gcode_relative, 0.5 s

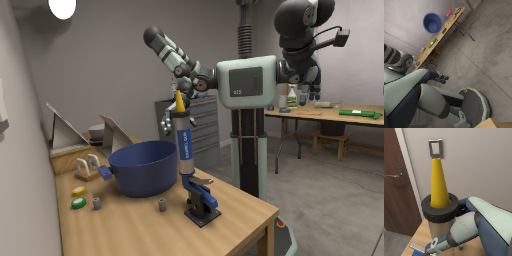R 486 -198 291, 54 54 -65, 70 -71 -1, 78, tips 13 -6 104, 17 85 105, 3 85 106, -10 86 102. L 503 159 359, -1 -1 -100, 87 -49 -1, 81, tips 13 11 103, 20 -89 104, 5 -89 105, -8 -34 56. Base. Camera 1052 17 433, -92 -29 -24, -28 96 -10

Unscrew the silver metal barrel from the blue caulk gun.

T1 G91 G1 X0.9 Y0.8 Z1.2 A-0.5 B-0.2 C-21.9 S78.5
T2 G91 G1 X-0.1 Y1.8 Z-0.2
